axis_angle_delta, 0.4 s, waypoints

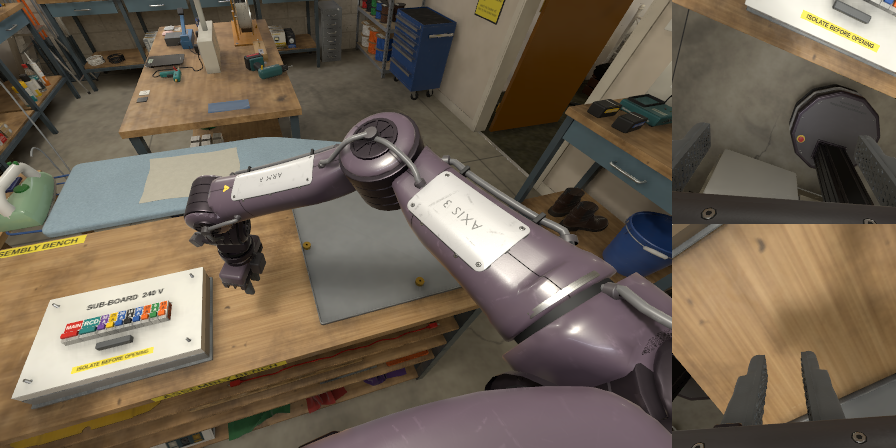R 523 38 985, 0 0 -100, 87 -49 0, 25. L 367 432 1220, 0 0 -100, 22 -98 0, 110. Base. Head -21 49. Camera 129 -24 1597, 61 -23 -75, -35 -94 0

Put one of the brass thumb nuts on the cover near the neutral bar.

right position: -1.2 -6.5 2.3; rotation: 0.00 0.00 -1.00 16.7; gripper: 4.4
left position: 0.0 0.0 0.0
base: 0.0 0.0 0.0
